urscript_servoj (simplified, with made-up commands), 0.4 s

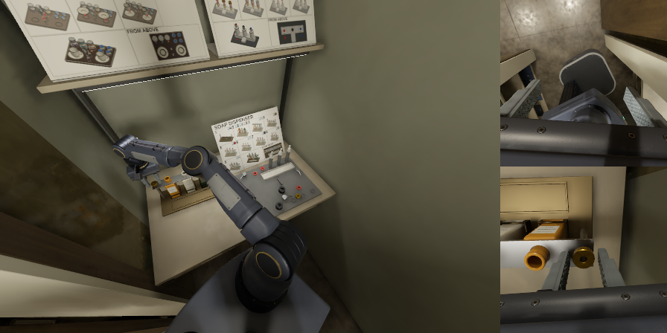R joints -4 79 40 30 -58 87 -137, 672 -68 145, -1 0 -100, 30 95 0, 37. L joints 6 -33 -12 112 -26 94 35, 169 386 390, 0 0 -100, 82 -57 0, 110. Torso joints 587. Base. Head -45 48. Camera 27 -55 779, 47 -47 -75, -71 -70 0
right: servoj([-0.0664, 1.3708, 0.6987, 0.5280, -1.0167, 1.5108, -2.3907])
right: rq_move(169)
left: servoj([0.1013, -0.5845, -0.2121, 1.9529, -0.4496, 1.6487, 0.6179])
left: rq_move(0)
set_torso([0.587])
set_base([0.000, 0.000, 0.0000])
set_head([-0.7930, 0.8435])

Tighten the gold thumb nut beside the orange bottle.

right: servoj([-0.0664, 1.3703, 0.6988, 0.5320, -1.0175, 1.5102, -2.4155])
right: rq_move(255)
set_base([0.000, 0.000, -0.0001])
